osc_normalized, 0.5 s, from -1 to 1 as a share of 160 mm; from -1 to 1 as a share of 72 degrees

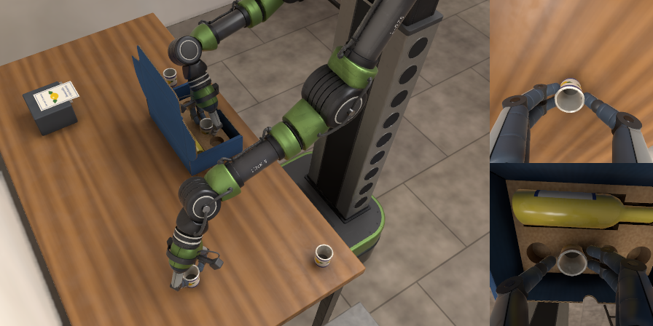R 380 -120 51, -1 0 -100, 13 -99 0, 45, tips 0 -32 146, 12 31 146, -12 31 146. L 637 256 46, 0 0 -100, 87 50 0, 31, tips 0 23 144, 12 -24 146, -12 -25 146. Base. Camera 787 717 1099, -33 -51 -80, -85 53 1

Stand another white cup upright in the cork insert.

[-0.002, 0.001, 0.375, 0.000, 0.000, 0.000, 0.28, 0.000, 0.000, 0.000, 0.000, 0.000, 0.000, 0.000, 0.000, 0.000, 0.003, -0.001, 0.240, 0.000, 0.000, 0.000, 0.74, 0.000, 0.000, 0.000, 0.000, 0.000, 0.000, 0.000, 0.000, 0.000, 0.000, 0.000, 0.000]
